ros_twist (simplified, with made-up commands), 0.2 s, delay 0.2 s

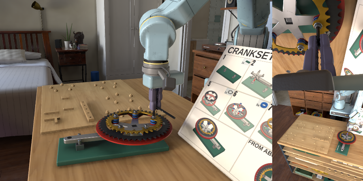R 570 195 943, -1 -2 -100, -99 -11 1, 4. Base. Camera 822 714 1156, -34 -89 -29, -93 35 1

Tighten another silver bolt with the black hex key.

twist: {linear: {x: 0.009, y: -0.008, z: 0.000}, angular: {x: -0.01, y: -0.01, z: -1.92}}
gripper: {position: 0.000}
cmd_vel: {linear: {x: 0.000, y: 0.000}, angular: {z: 0.00}}
